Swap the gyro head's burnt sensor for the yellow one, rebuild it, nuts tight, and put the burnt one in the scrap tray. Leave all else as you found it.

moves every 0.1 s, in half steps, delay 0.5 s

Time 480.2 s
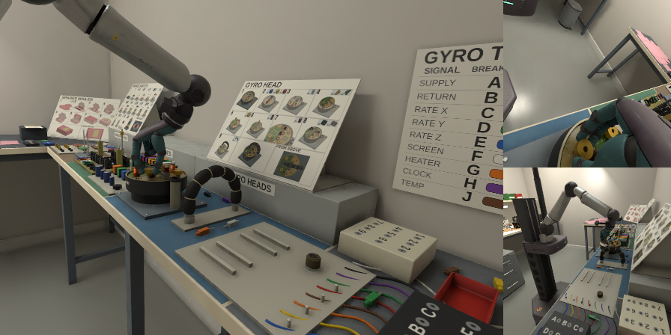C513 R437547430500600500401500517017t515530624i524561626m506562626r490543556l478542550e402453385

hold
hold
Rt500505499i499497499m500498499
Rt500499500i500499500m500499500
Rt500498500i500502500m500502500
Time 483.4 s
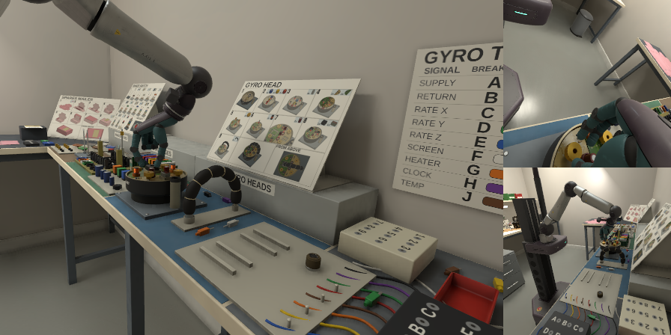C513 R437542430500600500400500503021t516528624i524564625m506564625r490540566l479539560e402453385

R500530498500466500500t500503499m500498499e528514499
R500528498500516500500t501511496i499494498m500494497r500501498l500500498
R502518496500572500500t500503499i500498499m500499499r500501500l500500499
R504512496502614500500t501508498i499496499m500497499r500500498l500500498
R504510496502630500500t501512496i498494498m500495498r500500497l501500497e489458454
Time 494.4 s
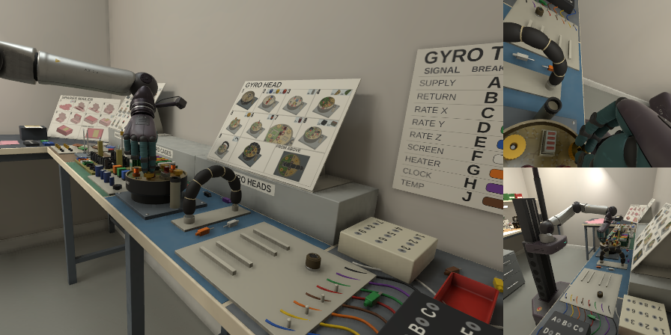C513 R437546430500600500521500402004t515537624i524556625m506556625r490540566l479539559e352487412

hold
hold
R500500498500492500500
R500504498500452500500
R496508496500406498500
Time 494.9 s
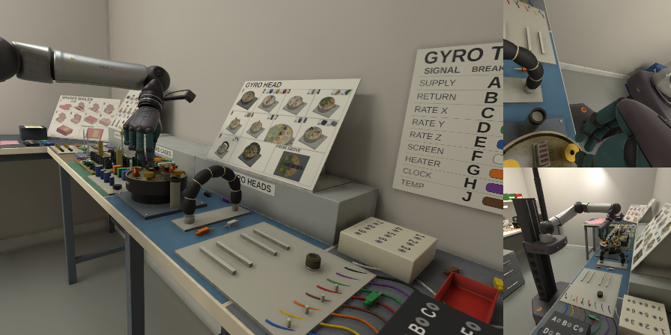C513 R437541430500600500502500400006t515537624i524559627m506557626r490540566l479539559e357486413

R494506496502372498500e388458439
R496502494500360498500
R500498494500356498500
R500498494500356498500
R500500494500358498500
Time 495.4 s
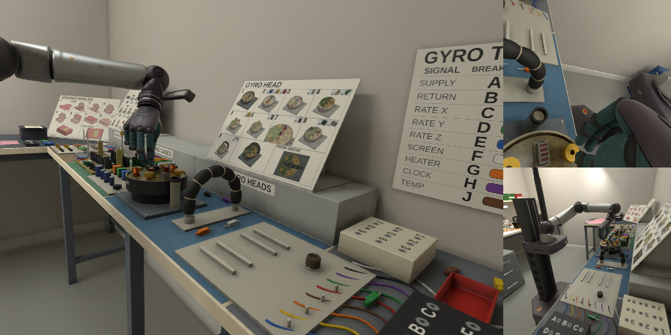C513 R437541430499600500510500400004t515537624i524557626m506557625r490540566l479539559e355485413

R500500494502362498500
R500500494502372498500
R500500494502384498500
R502500496502396498500
R502498498502416498500e633424402
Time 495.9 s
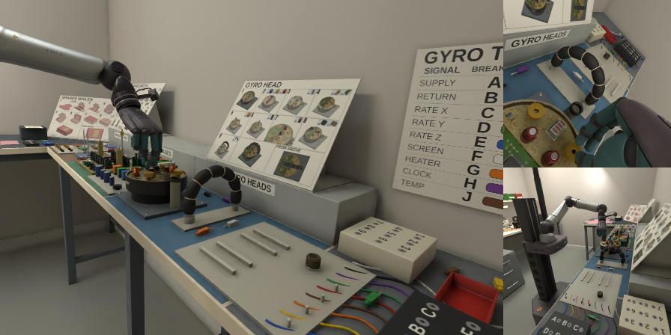C513 R436541430499600500589501455004t515537624i524557626m506557625r490540566l479539559e336470396

R502494500504432498500
R500494498504444498500e586470439
R500494498504448498500
R502496498502450500500
R502496498502448500500
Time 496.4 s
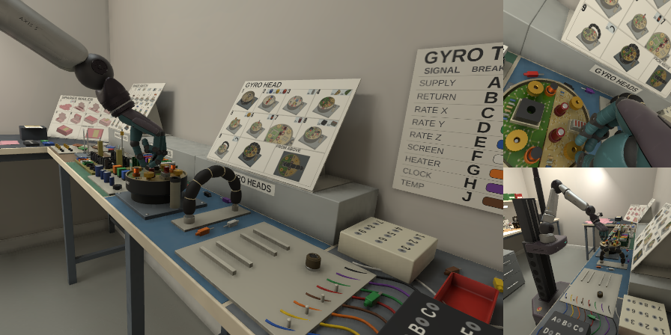C513 R436542429498600499589502545004t515537624i524557626m506557625r490540566l479539559e355441370

R502496498500442500500
R502494498502436500500e548502487
R502496498502434500500
R502498498502428500500
R502498500502404500500
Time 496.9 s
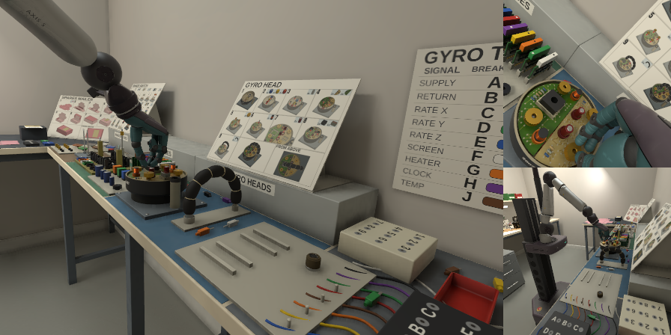C513 R436542429500600500560500580004t515537624i524557626m506557625r490540566l479539559e376434356

R502498500502380500500
R504500500502364500500
R504500498500358500500
R502500496500356500500
R502502496498356500500e574560574
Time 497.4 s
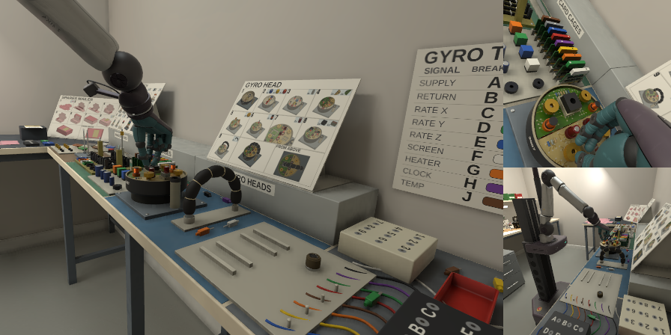C513 R437542429500600500518500598004t515537624i524557626m506557625r490540566l479539559e387434353

R502508498498356500500
R500516500498356500500
R498526500498356500500
R498532498496378500500e518556570
R500528498496458498500e507526534
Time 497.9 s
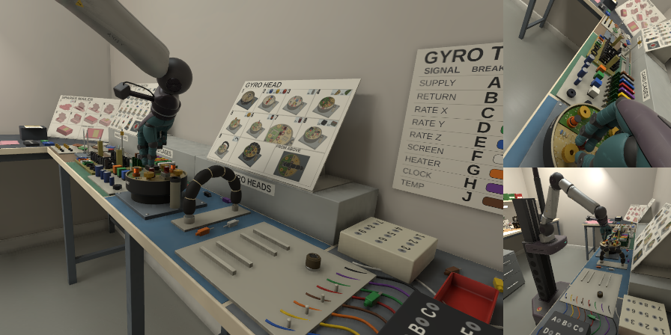C513 R437541430501600501428500570004t515537624i524557626m506557625r490540566l479539559e404442364

R502520496498546498500e498494494
R504514496498606498500
R504514496500628500500i500501500
R504514496498634500500
R504512496500636498500
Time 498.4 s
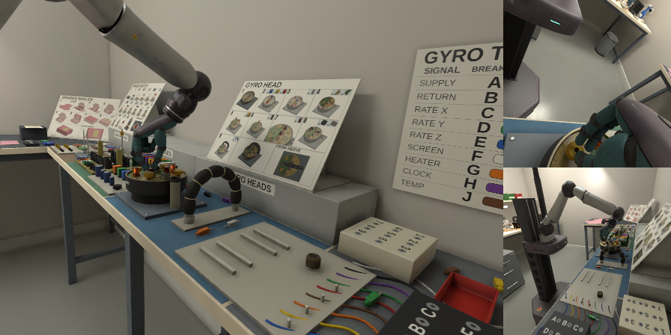C513 R437545430499600501404500472004t515537624i524557626m506557625r490540566l479539559e414454379

R504512496498634498500i500502501e438446444
R504512494498634498500i501503501e428448448
R502512494498634500500e419454454
R502512494500636500500i501504501m500501501e417460456
R500512492498636498500i500505502
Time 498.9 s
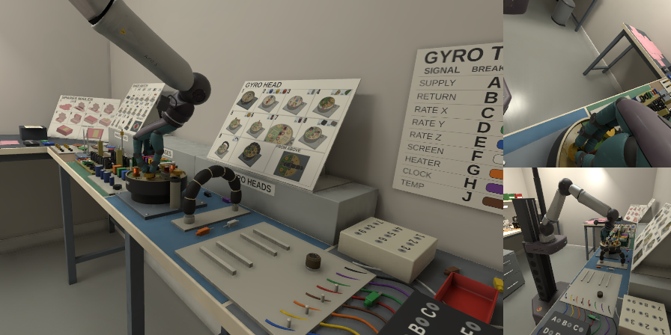C513 R437546430499600501405499532003t515537624i523555625m506556625r490540566l479539559e412449372

R500512492498630498500
R498512492498606500500i501506502
R498514492498580500500i501506502m500502502
R498514492498562500500i501506502
R498514494498554500500
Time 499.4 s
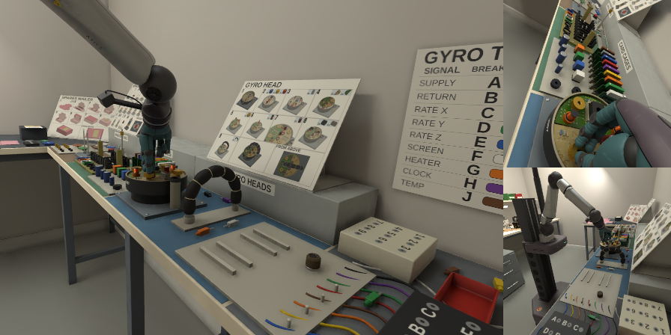C513 R437546430499600501475499597003t515537624i524554624m506555624r490540566l479539559e397438361

R498516494498552500500i501506502
R498516494498554500500e418518558
R496516494496556500500e404528567
R496516494496556502500i502507503
R496516494496556502500
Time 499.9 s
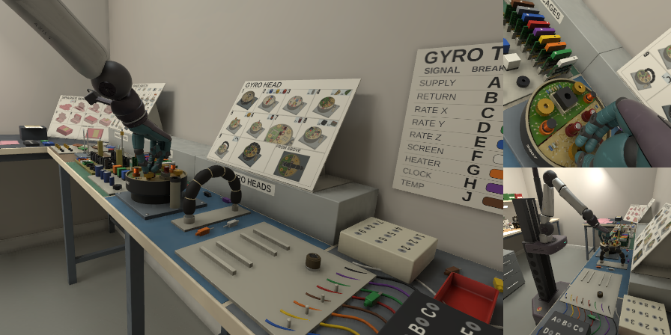C513 R437546429500600501548499588003t515537624i523555625m506556625r490540566l479539559e383434357

R496516494498562502500m501502502e382568581
R496518496496580500500i502508502e367600598
R496516496496600500500i502509502e359636610
R496516498496616500500e375666620
R496516500498626500500
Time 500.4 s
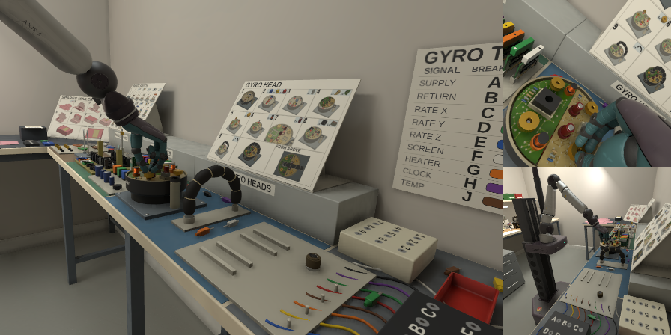C513 R437546429500600501578499563003t515537624i523555625m506556625r490540566l479539559e365438367

R496516500498632502500
R498516502500634502500i501509502m500502501
R498516502500634502500
R500516502500634502500m499502501
R500516502500634502500e604566573
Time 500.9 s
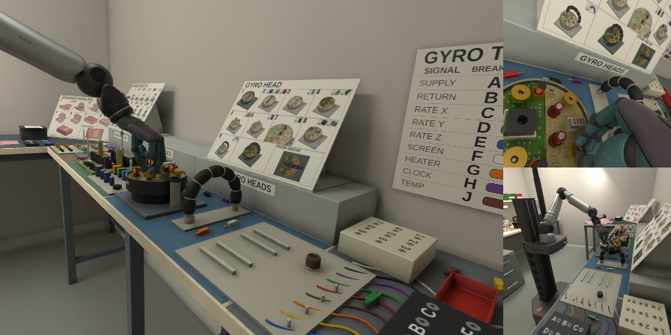C513 R437546429500600501600500505004t515537624i524555625m507556625r490540566l479539559e337459387

R502512500500630502500m500501501e612552561
R502488500500594502500
R502464498500550502500i502507502e554484510
R502458498m500500501e524470495
R500466496i500496499m500499499
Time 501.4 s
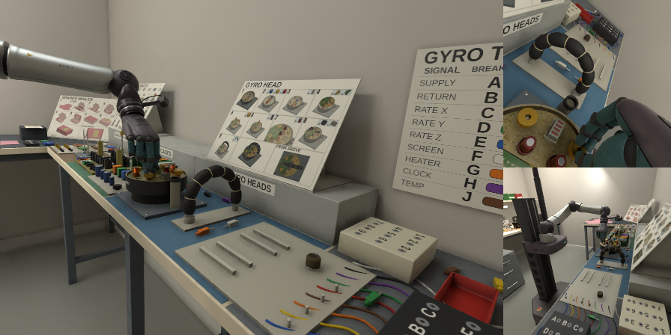C513 R436546430501600501560500420005t515537624i523557625m506557625r490540566l479539559e340485407

Ri499494498m500498499
Ri499494498
hold
R500500496500496500500
R498504496500458500500
